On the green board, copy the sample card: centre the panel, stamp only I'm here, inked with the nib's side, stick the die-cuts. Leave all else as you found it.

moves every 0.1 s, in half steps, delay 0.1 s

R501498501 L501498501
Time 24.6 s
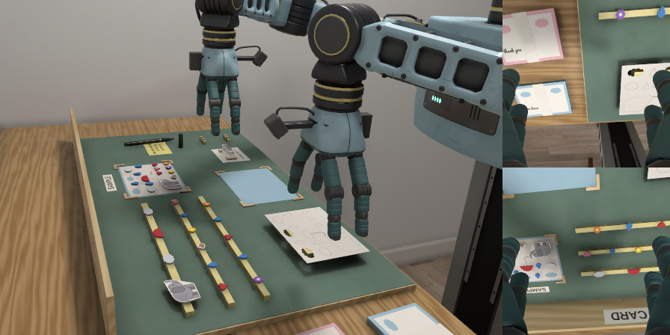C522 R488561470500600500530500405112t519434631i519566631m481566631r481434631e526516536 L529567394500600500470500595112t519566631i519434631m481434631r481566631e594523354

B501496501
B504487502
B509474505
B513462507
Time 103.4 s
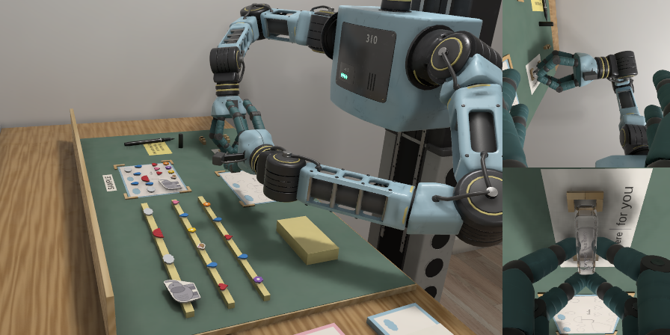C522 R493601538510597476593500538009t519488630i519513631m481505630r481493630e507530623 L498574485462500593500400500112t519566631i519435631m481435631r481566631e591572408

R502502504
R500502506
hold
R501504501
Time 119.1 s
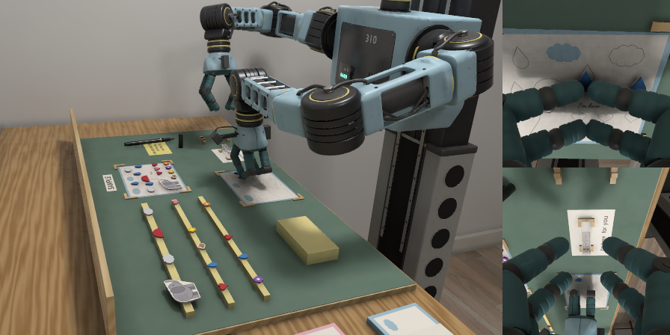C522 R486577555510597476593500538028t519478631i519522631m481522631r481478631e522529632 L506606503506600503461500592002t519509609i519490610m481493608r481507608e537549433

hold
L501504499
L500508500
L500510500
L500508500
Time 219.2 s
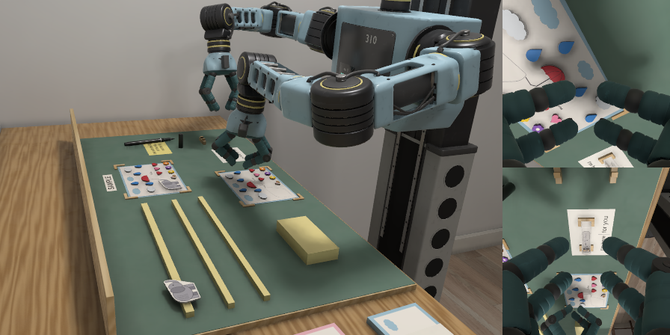C522 R486577555510597476593500538028t519478631i519522631m481522631r481478631e522529632 L499597493489599502403488520015t519515609i519485609m481485609r481515609e538543426

L482498345483606495500
L480500346484606493500
L480500346486606492500
L480500346487606490500
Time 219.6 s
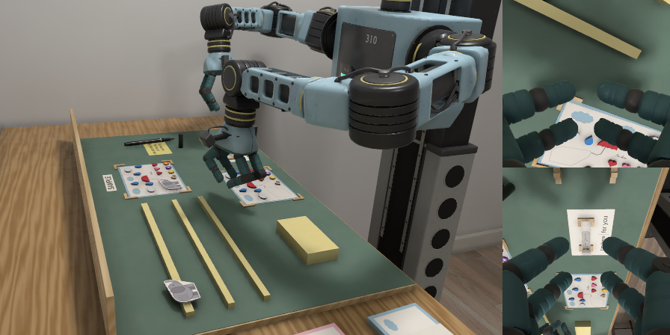C522 R486577555510597476593500538028t519478631i519522631m481522631r481478631e522529632 L495596463493600499440497580015t519515609i519485609m481485609r481515609e552537409

L482498345487606490500
L482498345490606490500
L480498346491606489500
L480498346491606489500
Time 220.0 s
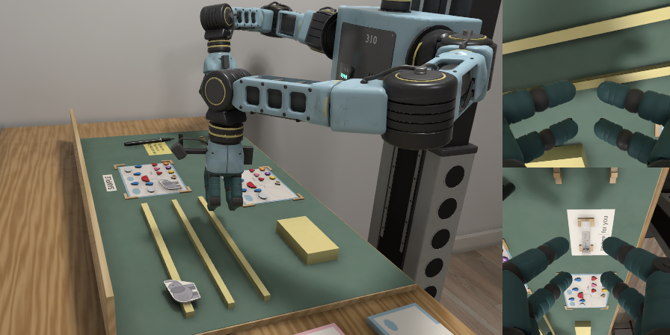C522 R486577555510597476593500538028t519478631i519522631m481522631r481478631e522529632 L491596436498600496498504600015t519515609i519485609m481485609r481515609e560535403

L480500346493606487500
L480500346494606486500
L480500346494606486500
L480500349495606485500
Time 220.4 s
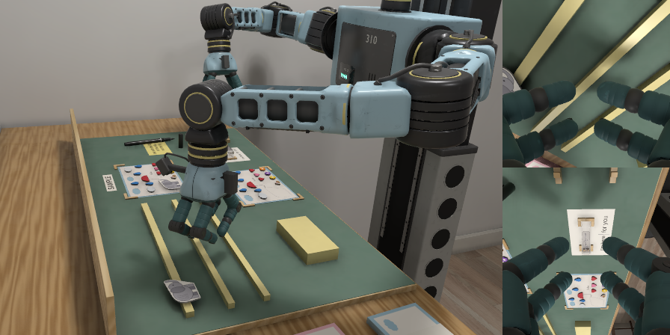C522 R486577555510597476593500538028t519478631i519522631m481522631r481478631e522529632 L488596413502600493551505586015t519515609i519485609m481485609r481515609e562534402

L483502360497600486500
L487512397497574489500
L494522439497544494500
L496522475
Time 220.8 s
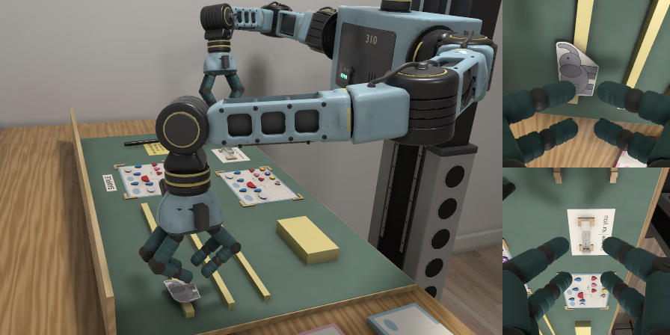C522 R486577555510597476593500538028t519478631i519522631m481522631r481478631e522529632 L485598390506599491588499548015t519515609i519485609m481485609r481515609e558534404

hold
hold
hold
hold
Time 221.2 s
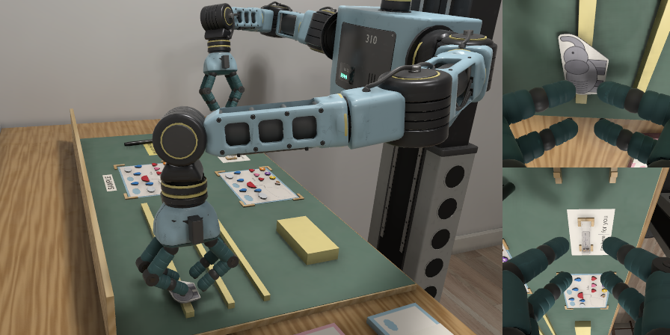C522 R486577555510597476593500538028t519478631i519522631m481522631r481478631e522529633 L485600388506599490590500543015t519515609i519485609m481485609r481515609e557535405

hold
hold
L503500503
hold
hold
L501498501
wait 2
L503502500t500509500i500491500m500490500r500510500
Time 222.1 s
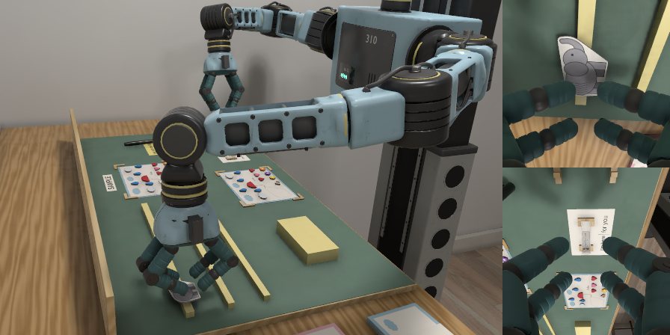C522 R486577555510597476593500538028t519478631i519522631m481522631r481478631e522529632 L485600389505599489590500544015t519515609i519485609m481485609r481515609e557535405

L503504500
L503506500
L501508501
L500510500m500498500
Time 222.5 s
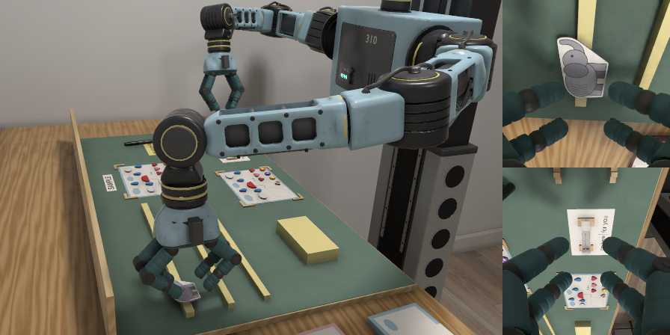C522 R486577555510597476593500538028t519478631i519522631m481522631r481478631e522529632 L485601389505599489590500544031t519524609i519476609m481476609r481523609e557535405

L501512499
L501514499
L503516500
L501512501
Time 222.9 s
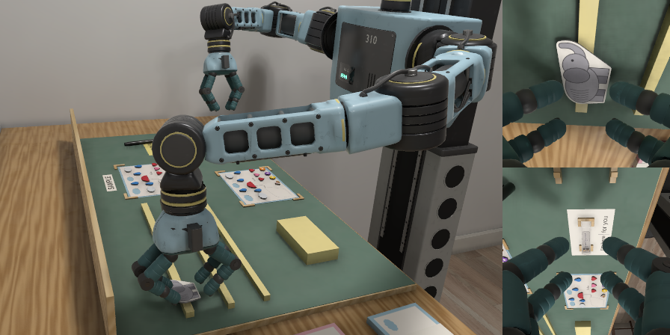C522 R486577555510597476593500538028t519478631i519522631m481522631r481478631e522529632 L484603389506599489590500544033t519524609i519476609m481475609r481524609e557536405

hold
hold
L503500500
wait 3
Lt500495500i500505500m500505500r500495500
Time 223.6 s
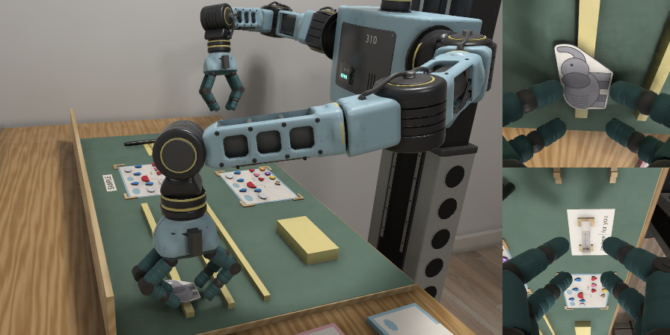C522 R486577555510597476593500538028t519478631i519522631m481522631r481478631e522529632 L484605389505599489590500544033t519524609i519476609m481475609r481524609e556537405

hold
Li500505500m500505500r500495500
Lt500495500i500505500m500505500r500495500
Lt500500499i500501499m500505500r500495500
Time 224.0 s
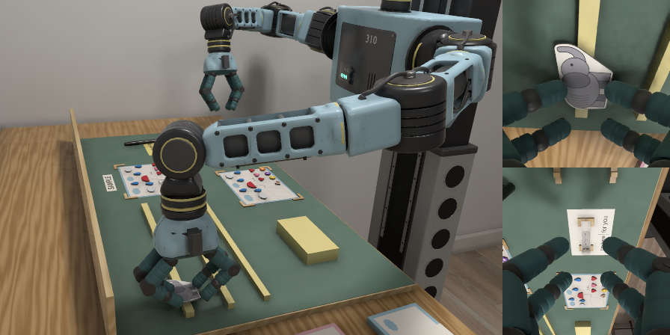C522 R486577555510597476593500538028t519478631i519522631m481522631r481478631e522529632 L484605389505599489590500544026t519521610i519479610m481480609r481519609e556537405

Lm500505500r500495500
Lt500500499m500505500r500495500
Lm500505500r500495500
Lm500505500r500495500
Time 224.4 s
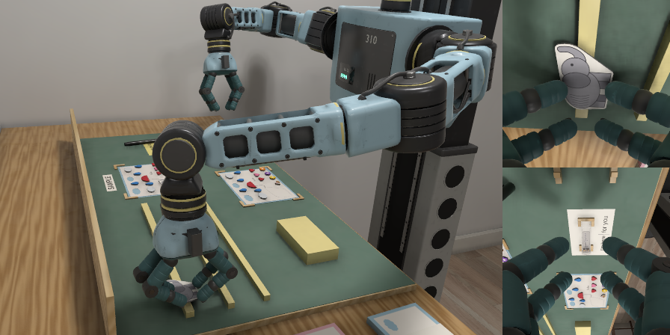C522 R486577555510597476593500538028t519478631i519522631m481522631r481478631e522529632 L484605389505599489590500544026t519521609i519479609m481486609r481514609e556537405

Lm500505500r500495500
Lm500505500r500495500
Lm500505500r500495500
Lm500505500r500495500
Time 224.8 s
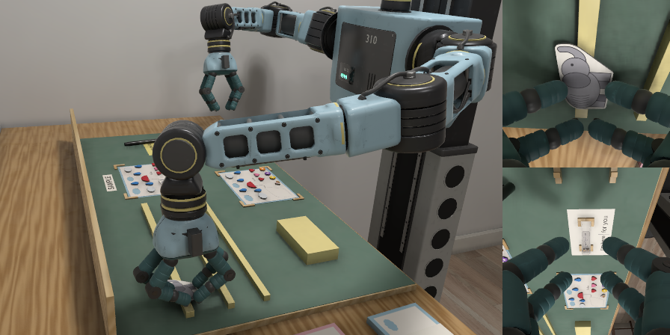C522 R486577555510597476593500538028t519478631i519522631m481522631r481478631e522529632 L484605389505599489590500544026t519521609i519479609m481491609r481509609e556537405

Li500502499m500501499r500499499
Lt500497499i500504498m500502498r500498498
Lt500496498i500506497m500503496r500497496
hold
L501498501
L501496501
L501494501
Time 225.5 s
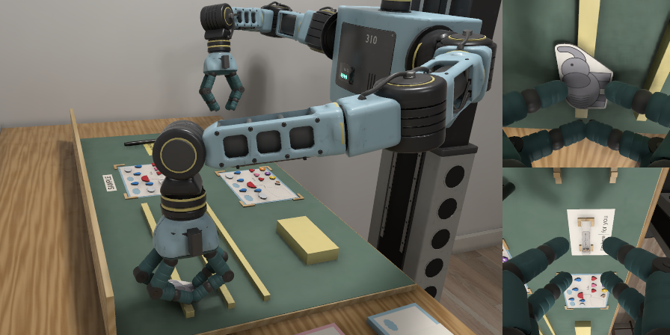C522 R486577555510597476593500538028t519478631i519522631m481522631r481478631e522529632 L484605389506599489590500544026t519521609i519479609m481494607r481506607e556537405

L504486507
L510474518
L524468547
L539468587
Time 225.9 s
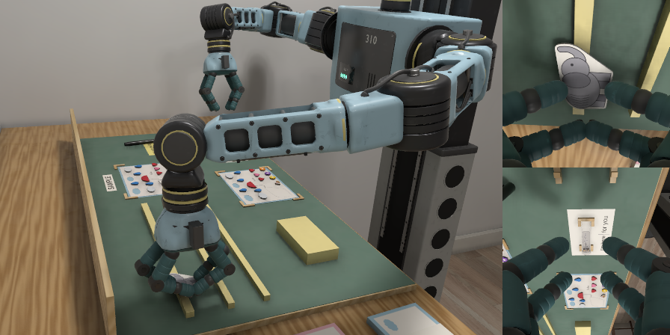C522 R486577555510597476593499538028t519478631i519522631m481522631r481478631e522529632 L485602391505599489590500544026t519521609i519479609m481494607r481506607e557536405

L553476622
L562486641
L565494647e522492488
L566498648
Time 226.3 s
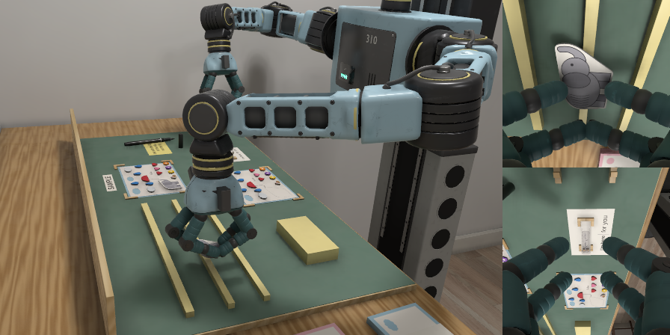C522 R486577555510597476593500538028t519478631i519522631m481522631r481478631e522529632 L494598411505599488590501543026t519521609i519479609m481494607r481506607e564534400

L565500650501498499500
L565500650
L565500650
L565500650
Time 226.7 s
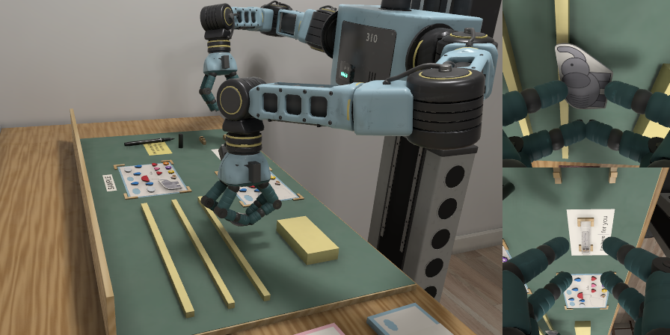C522 R486577555510597476593499538028t519478631i519522631m481522631r481478631e522529632 L504598436505599488590501544026t519521609i519479609m481494607r481506607e565533400

L566500648
L565500650504498498500
L565506647e431510553
L562518644501498499500e424520566
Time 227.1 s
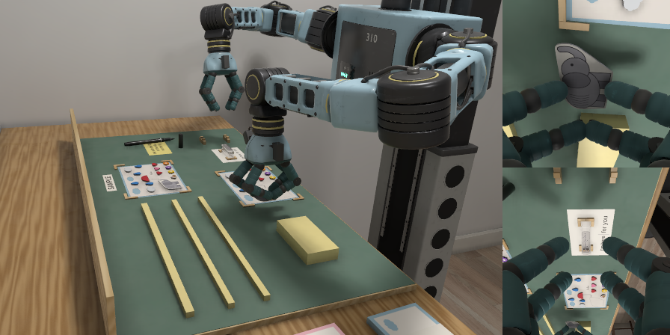C522 R486577555510597476593499538028t519478631i519522631m481522631r481478631e522529632 L515598462505599489590501544026t519521609i519479609m481494607r481506607e557535405

L554530623e432526565
L541536594
L528532557503500500500
L516520526
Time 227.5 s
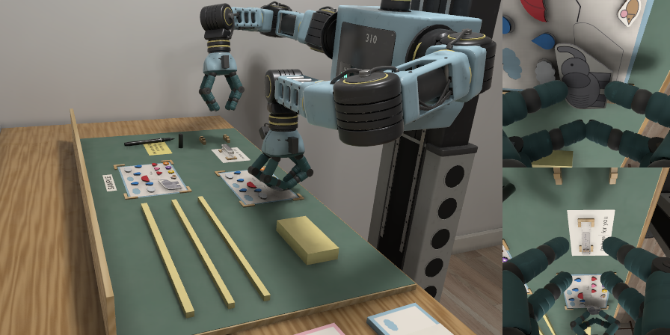C522 R486577555510597476593500538028t519478631i519522631m481522631r481478631e522529632 L523603482506599488589500545026t519521609i519479609m481494607r481506607e545539416

hold
hold
hold
hold
L500506500
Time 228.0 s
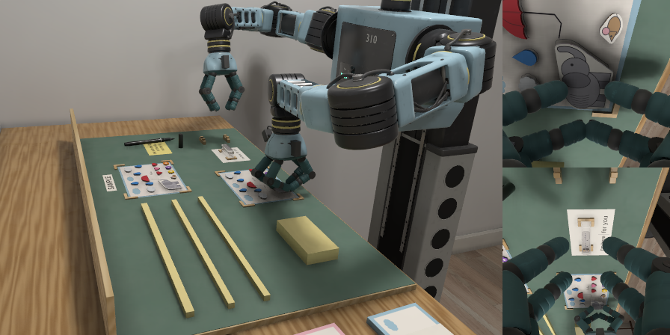C522 R486577555510597476593500538028t519478631i519522631m481522631r481478631e522529632 L525605484505599489589500545026t519521609i519479609m481494607r481506607e544541418

L499514499
L499516499500498500500
L501512499
L501506499
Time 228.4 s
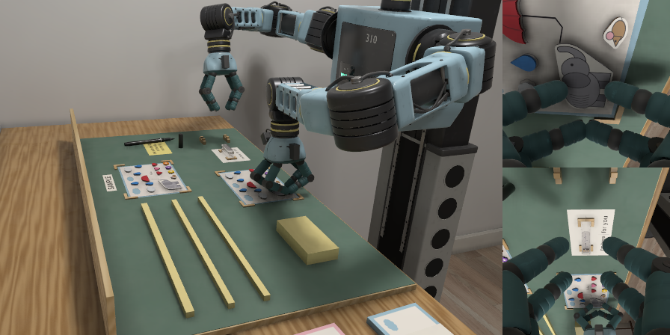C522 R486577555510597476593500538028t519478631i519522631m481522631r481478631e522529632 L524607484506599489589500546026t519521609i519479609m481494607r481506607e544542418

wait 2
Lt500498499i500503499m500501499r500499499
L501500499t500499500i500500501m500501500r500501500
L503496500t500502500i500497500m500498500r500502500
L506490500t500504501i500496501m500496500r500504500
L520490511t500506502i500495502m500486500r500513500
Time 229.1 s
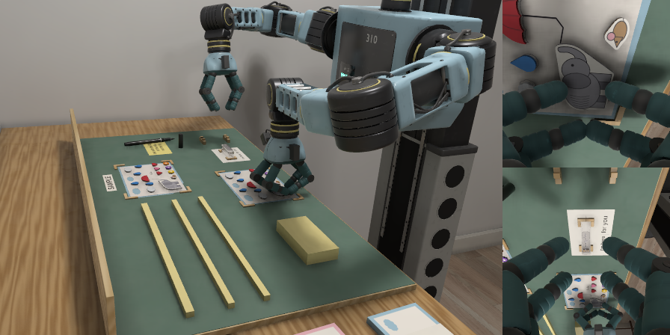C522 R486577555510597476593500538028t519478631i519522631m481522631r481478631e522529632 L524607484506599490589500546026t519521609i519479609m481493608r481507608e544542418

L536494520500502500500t500503500i500498500m500484501r500515501
L533504520t500500499r500513501
L520512511m500492501r500508501
Lt500499500
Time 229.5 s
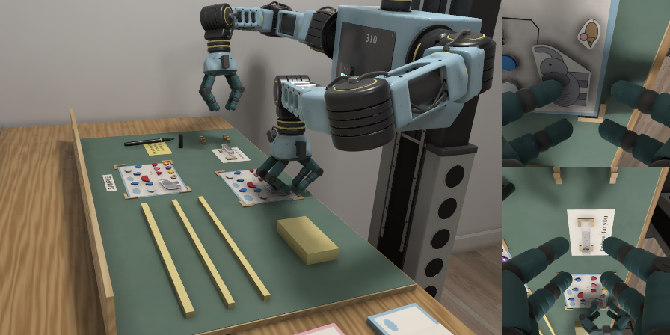C522 R486577555510597476593500538028t519478631i519522631m481522631r481478631e522529632 L528606487505599489589500545034t519525610i519475610m481479608r481520609e543542419

hold
L504500498
L504490498i500499502
L503476500
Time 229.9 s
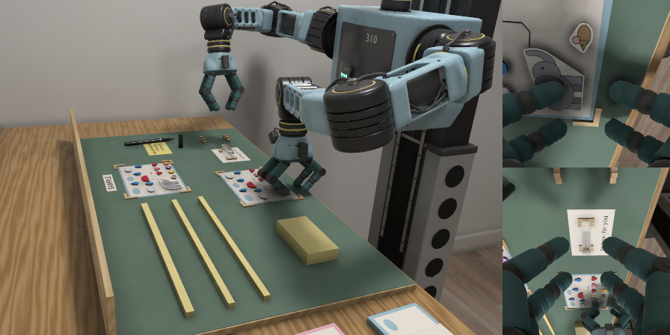C522 R486577555510597476593500538028t519478631i519522631m481522631r481478631e522529632 L529607487505599489589500545032t519524609i519476608m481476609r481524609e543542419

L501462499
L501446493
L502434480
L503430456
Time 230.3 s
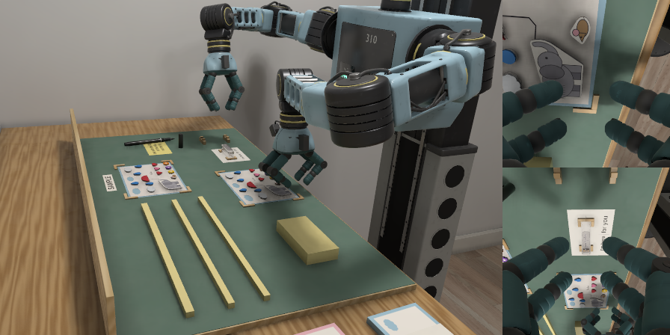C522 R486577555510597476593500538028t519478631i519522631m481522631r481478631e522529632 L529601487505599489589500545033t519524609i519475610m481476609r481524609e543540419

L504432429
L503436407
L501440394
L501442388
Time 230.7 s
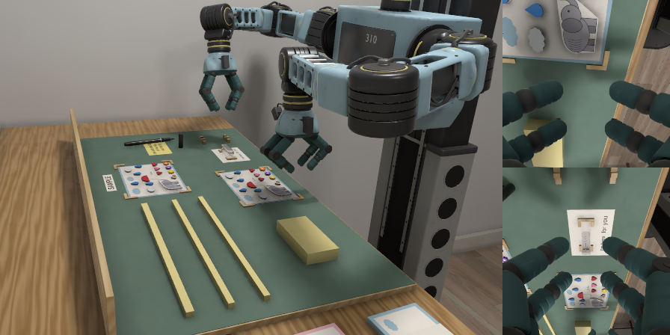C522 R486577555510597476593500538028t519478631i519522631m481522631r481478631e522529632 L529590477505599490589500545033t519524609i519475610m481476609r481524609e550534410

L501446394
L502456414
L503470439
L502484466
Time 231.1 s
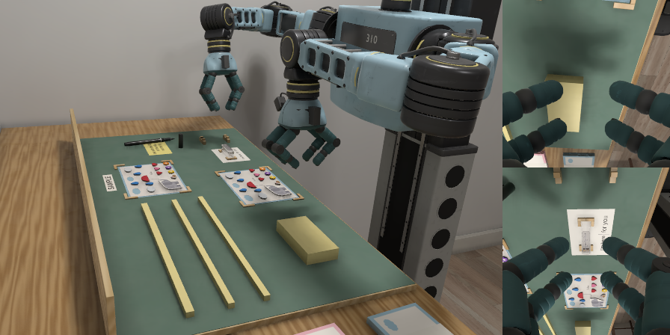C522 R486577555510597476593500538028t519478631i519522631m481522631r481478631e522529632 L529580459505599490589500545033t519524609i519475610m481476609r481524609e566529399

L501492484
hold
hold
hold
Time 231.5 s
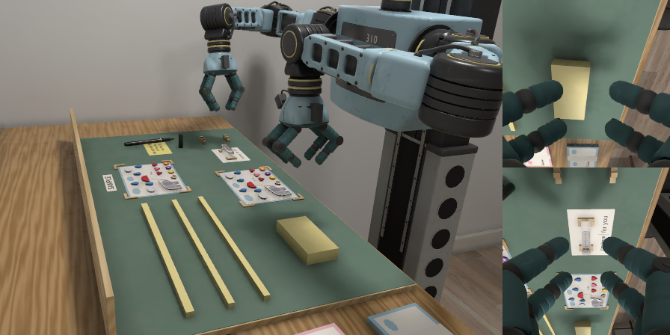C522 R486577555510597476593500538028t519478631i519522631m481522631r481478631e522529632 L529578455506599490589500545033t519524609i519475610m481476609r481524609e569528398

hold
hold
hold
hold
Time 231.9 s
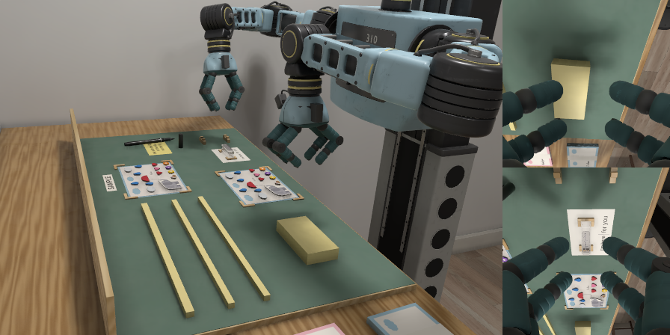C522 R486577555510597476593500538028t519478631i519522631m481522631r481478631e522529632 L529578455506599489589500545033t519524609i519475610m481476609r481524609e569528398

hold
hold
hold
hold
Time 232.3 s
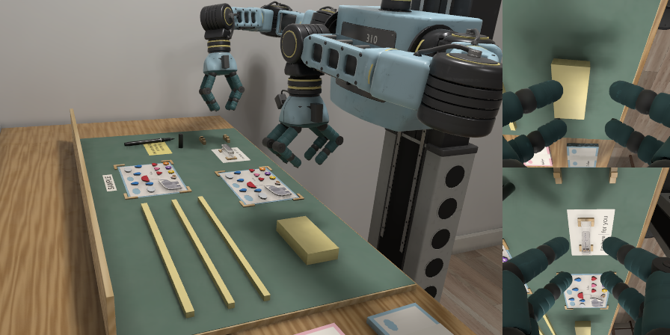C522 R486577555510597476593500538028t519478631i519522631m481522631r481478631e522529632 L529578455506599489589500545033t519524609i519475610m481476609r481524609e569528398

done
